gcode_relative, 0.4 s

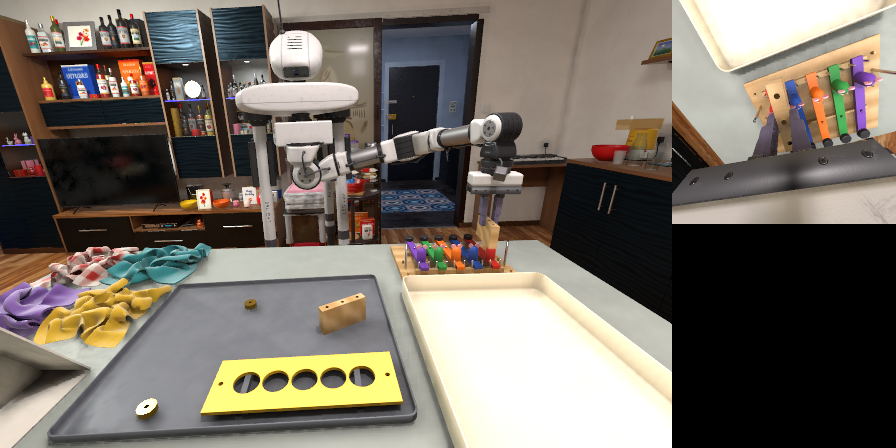R 706 387 155, 0 -1 -100, -35 -94 1, 17. Base. Camera 1324 -146 411, -92 21 -33, 23 97 -4

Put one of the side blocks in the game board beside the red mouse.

G91 G1 X-1.7 Y56.9 Z-3.0 A0.3 B0.4 C4.7 S0.0
